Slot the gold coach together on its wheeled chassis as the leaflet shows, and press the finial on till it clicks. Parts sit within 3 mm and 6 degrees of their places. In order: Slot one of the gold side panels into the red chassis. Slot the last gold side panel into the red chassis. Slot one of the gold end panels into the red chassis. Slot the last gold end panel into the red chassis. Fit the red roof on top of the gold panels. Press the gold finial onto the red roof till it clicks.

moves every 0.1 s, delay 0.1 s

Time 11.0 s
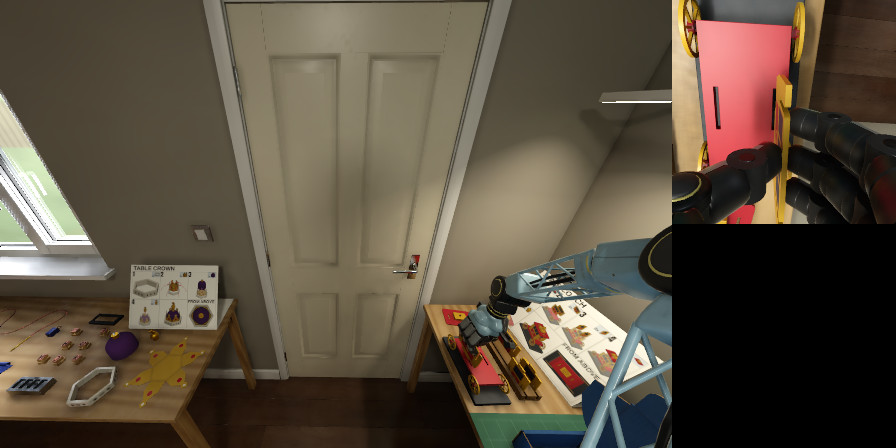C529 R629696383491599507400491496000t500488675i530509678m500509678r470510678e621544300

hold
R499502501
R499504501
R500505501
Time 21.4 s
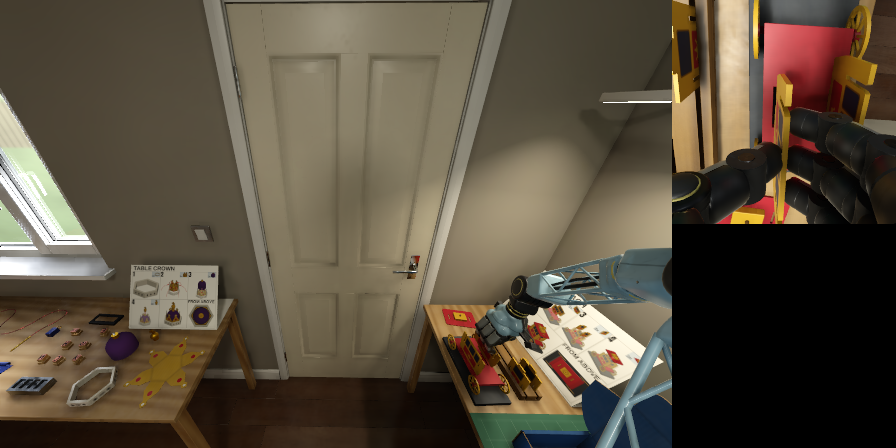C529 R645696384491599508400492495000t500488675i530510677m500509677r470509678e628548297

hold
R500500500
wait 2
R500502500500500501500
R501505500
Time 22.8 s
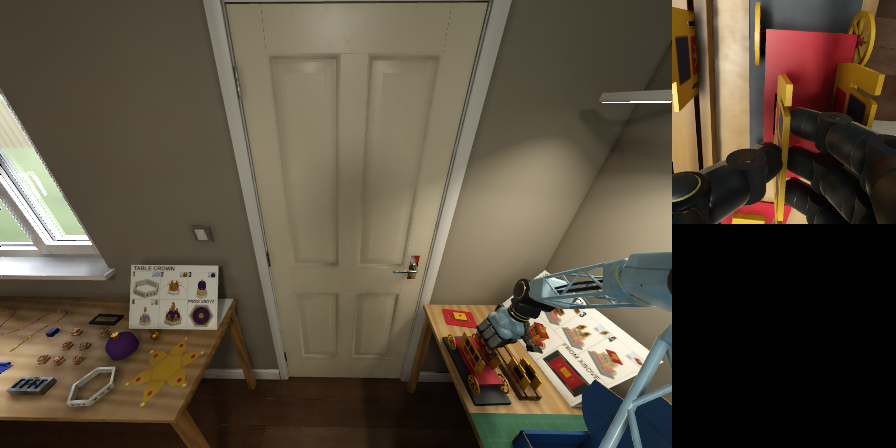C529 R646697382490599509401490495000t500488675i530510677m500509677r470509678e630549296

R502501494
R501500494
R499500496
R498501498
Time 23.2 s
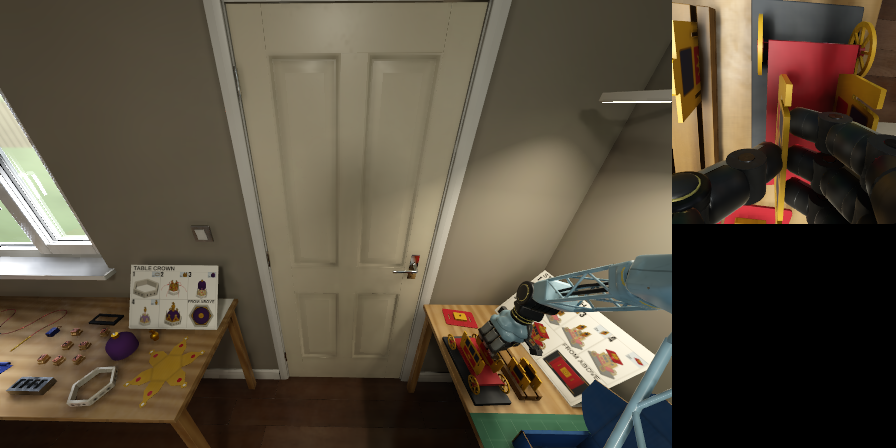C529 R647698379490599508401490495000t500488675i530510677m500509677r470509678e630548295

hold
hold
hold
R500501502497500500500
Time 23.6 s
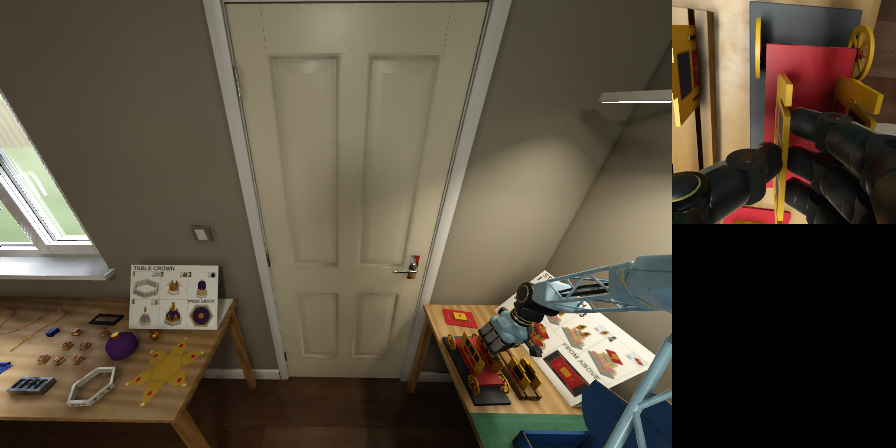C529 R646698379490599508401490495000t500488675i530510677m500509677r470509678e630548295

R499503504494499500500
R499505505494499499500
R499505503496500499500
hold
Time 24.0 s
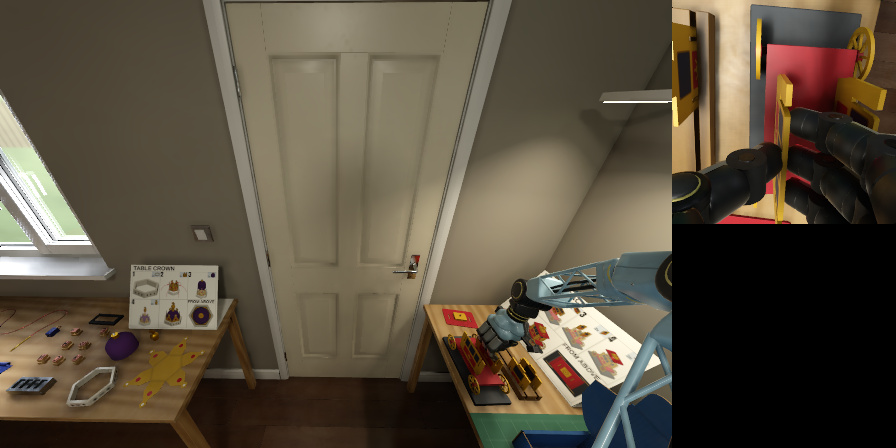C529 R646700380490600501401491495000t500488675i530510677m500509677r470509678e629551300

R500500500499500500500
hold
hold
R500500500t500517492i500491497m500491497r500490496
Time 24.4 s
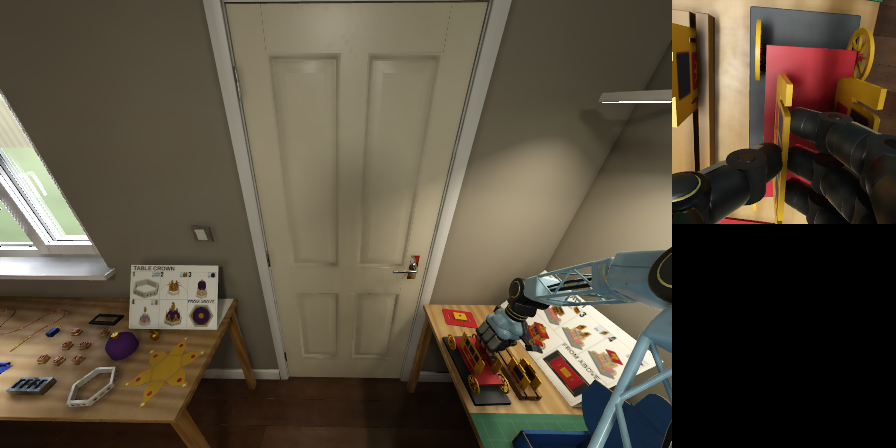C529 R646700381490600500401491495000t500488675i530510678m500510678r470509678e629551301

Rt500506498i500497499m500497499r500496499
Rt500499500i500501500m500501500r500501500
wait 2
Rt500500499i500501500m500501500r500501500
Rt500497500i500503500m500503500r500503500
Rt500493500i500507500m500507500r500508500
Rt500492500
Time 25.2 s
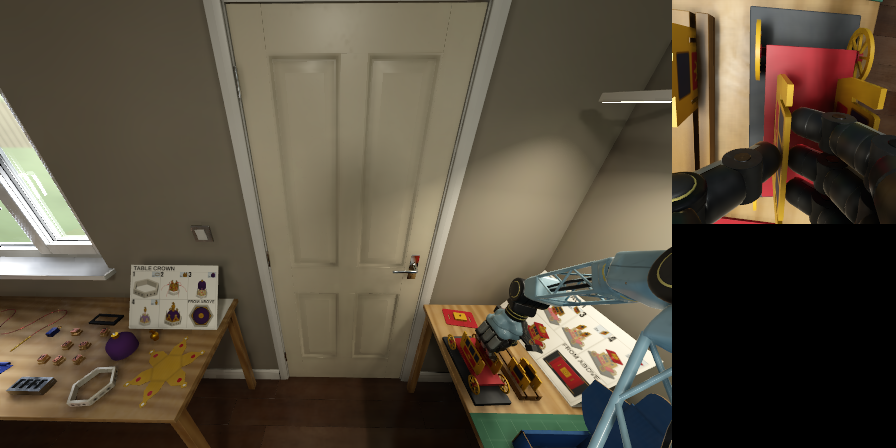C529 R646700380490600500401491495005t500485675i530513678m500513678r470513678e629551301

Rt500496500i500504500r500505500
hold
hold
hold
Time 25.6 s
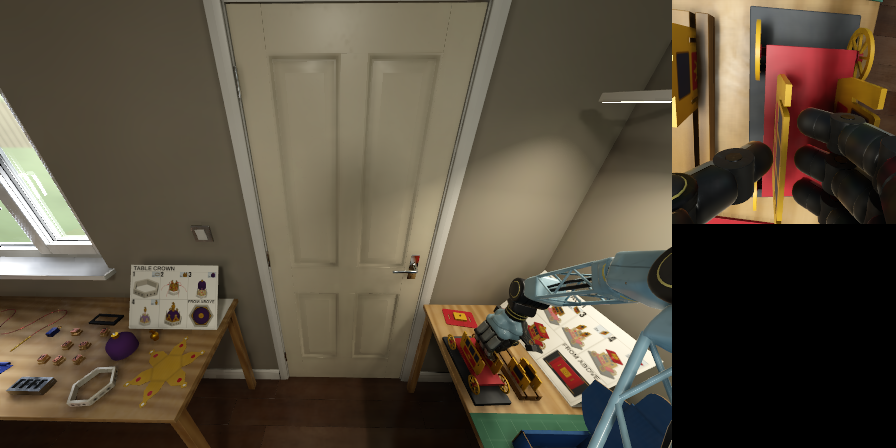C529 R646700380490600500401491495016t500479675i530518678m500518678r470519678e629551301

hold
R500489500
R500478500500501500500t500497500i500503500m500503500r500502500
R502473499500506500500t500494500i500506500m500506500r500506500
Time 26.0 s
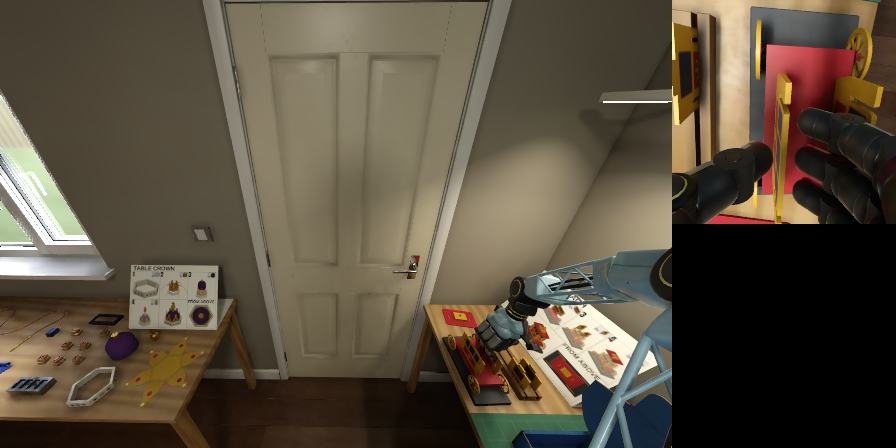C529 R646696380491600501401491496017t500479675i530519678m500519678r470519678e627549299

R503478498500512500500t500491500i500509500m500509500r500509500
R506484497500516499500t500489500i500511500m500511500r500511500
R508488496500518499500t500488500i500512500m500512500r500511500
R511492495500519499500t500488500i500512500m500512500r500511500
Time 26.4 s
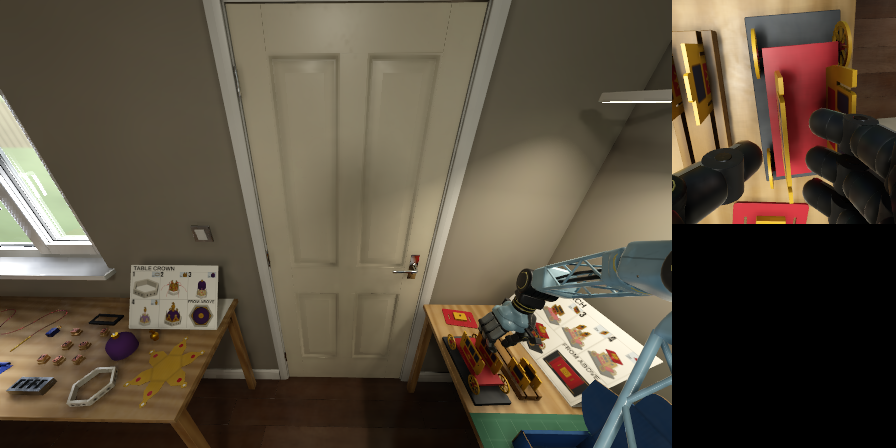C529 R649688379492600503402492517039t500468675i530530678m500531678r470530678e623544296

R512495494499519500500t500488500i500512500m500511500r500512500
R513497494499519499500t500488500i500511500m500511500r500512500
R512498494499519499500t500488500i500511500m500511500r500512500
R512500494500519499500t500487500i500511500m500512500r500512500
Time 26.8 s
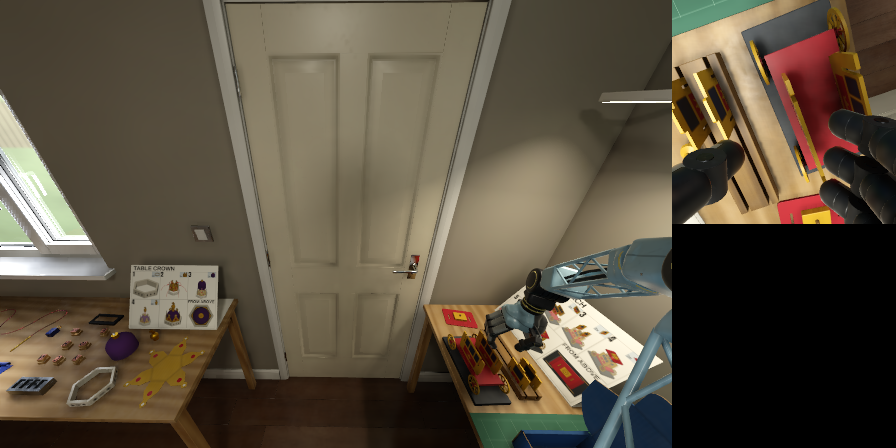C529 R653687377494600504409493540063t500456676i530543678m500542678r470543678e621542296

R513501493500519499500t500487500i500512500m500512500r500511500
R513502493499518499500t500487500i500512500m500512500r500511500
R512503494499519499500t500489500i500510500m500510500r500510500
R511505495499519499500
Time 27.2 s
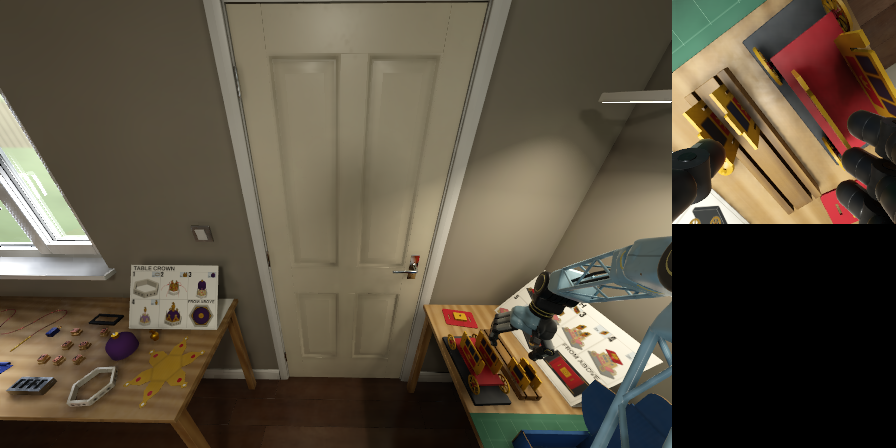C529 R659687374496600505425494566095t500440676i530558678m500558678r470558678e619542297

R511506494499519499500
R511507494499519499500
R511507495499518499500
R510508495499518499500
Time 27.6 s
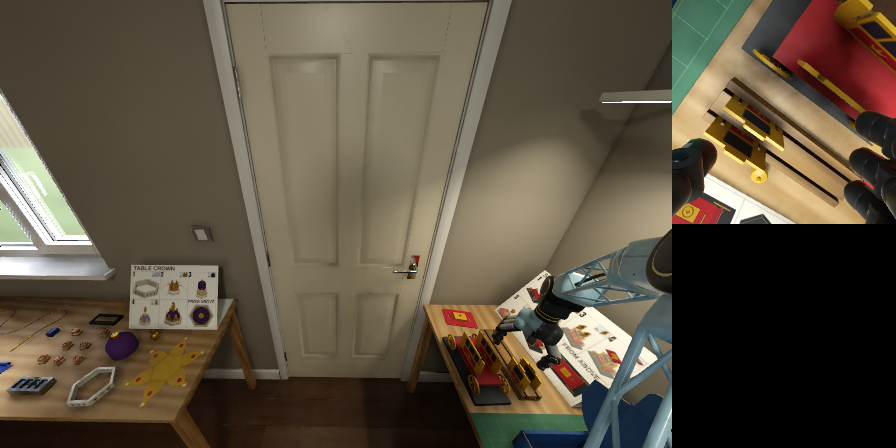C529 R664690372498600504446495584101t500437676i530561678m500561678r470561678e618542300

R510510495499519499500
R508511496499519500500
R507511497499519500500
R507511496499519499500
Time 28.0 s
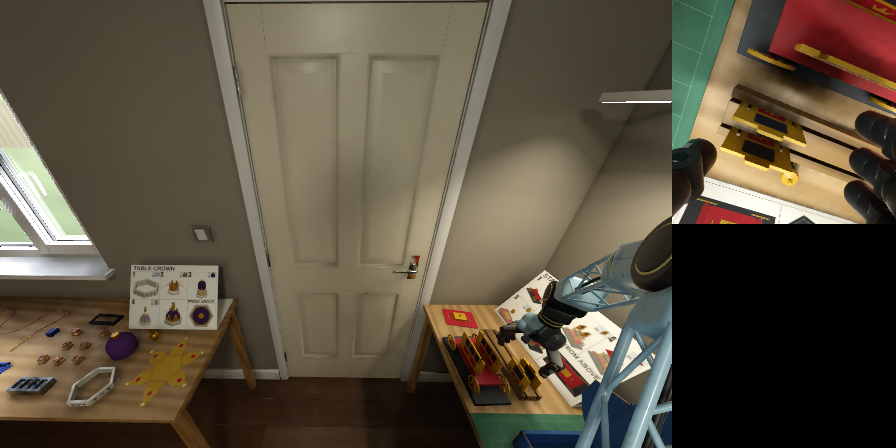C529 R667695370499600503471496596101t500437676i530561678m500561678r470561678e618545303

R505512497499518499500
R504514498500516500500
R504515498500514500500
R503514498500510499500
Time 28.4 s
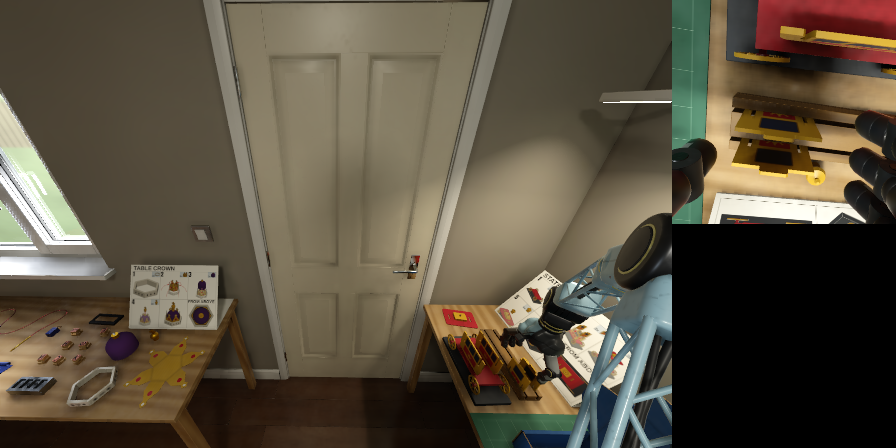C529 R669700370500600503493497600101t500437676i530561678m500561678r470561678e618547307

R501513499499506499500
R500508500
R500503500
hold
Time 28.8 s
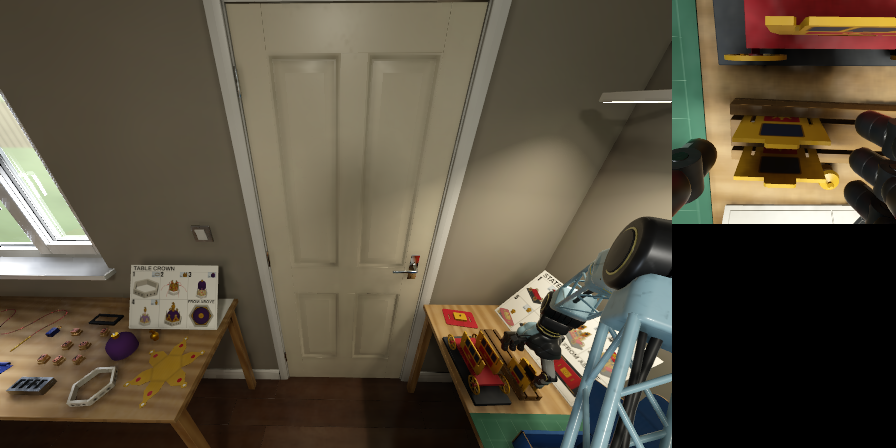C529 R670704369500600502501498600101t500437676i530561678m500561678r470561678e618550310

hold
hold
R500506500501500500500
R500512500501500501500
R500517499
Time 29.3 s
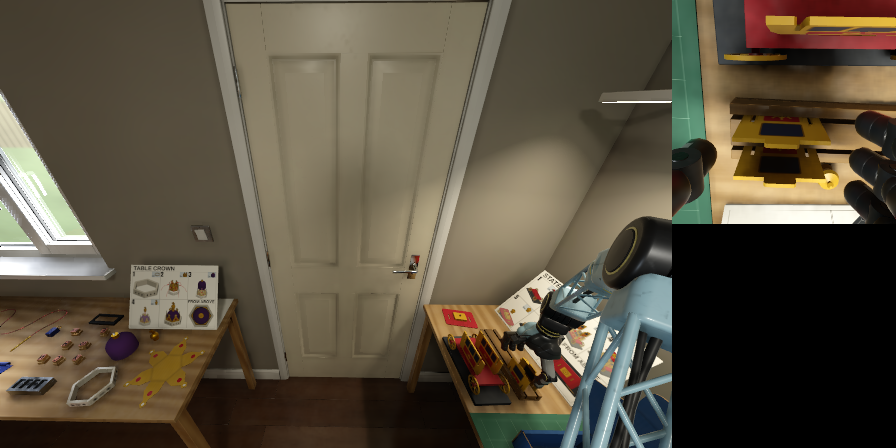C529 R670705369500600503501497600101t500437676i530561678m500561678r470561678e620551310

R500518500
R499517500
R500514500
R500509499
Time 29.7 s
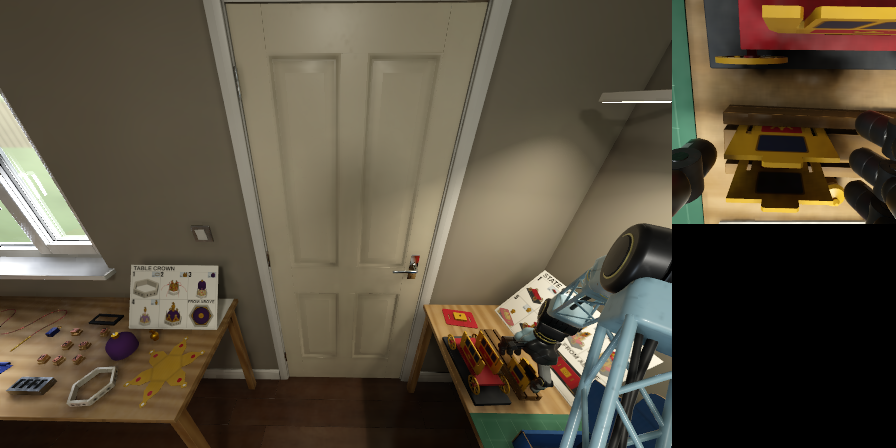C529 R670713369500600503501497600101t500437676i530561678m500561678r470561678e622555313

hold
hold
Rt500505500i500498500m500498500r500499500
Rt500508500i500495500m500495500r500495500
